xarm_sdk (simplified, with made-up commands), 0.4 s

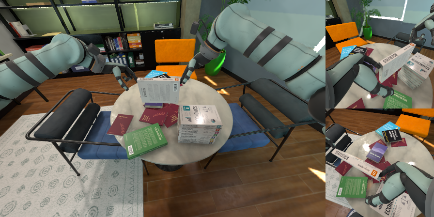R 588 -13 1053, -52 48 -71, 84 12 -53, 41, tips 13 3 104, 13 76 106, 5 37 63. L 575 186 1040, -28 -61 -74, -95 26 14, 40, tips 12 -3 105, 13 -76 105, 5 -37 62. Base. Head 7 31. Camera 201 10 1284, 71 11 -70, 12 -99 -3
right.set_servo_cartesian([587.5, -13.1, 1053.2, -143.1, -27.7, 78.8])
right.set_gripper_position(430)
right.move_thumb(12.6, 2.7, 104.2)
right.move_index(12.6, 75.5, 105.6)
right.move_middle(5.3, 36.7, 62.8)
left.set_servo_cartesian([574.9, 186.4, 1039.5, 169.1, -41.0, -98.0])
left.set_gripper_position(426)
left.move_thumb(12.3, -3.2, 104.8)
left.move_index(12.6, -75.6, 105.3)
left.move_middle(5.4, -36.9, 61.9)
base.move(0.0, 0.0, 0.0)
head.move(7.1, 31.4)

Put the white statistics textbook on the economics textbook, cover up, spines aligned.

right.set_servo_cartesian([585.3, -19.8, 1055.4, -142.8, -28.7, 79.7])
right.set_gripper_position(421)
right.move_thumb(12.6, 2.6, 104.2)
right.move_index(18.9, 73.0, 105.9)
right.move_middle(5.4, 36.7, 62.9)
left.set_servo_cartesian([573.3, 169.7, 1040.9, 169.3, -41.5, -99.2])
left.set_gripper_position(453)
left.move_thumb(12.3, -3.3, 104.8)
left.move_index(19.6, -80.8, 105.2)
left.move_middle(5.5, -36.9, 62.0)
base.move(-0.1, 0.2, 0.0)
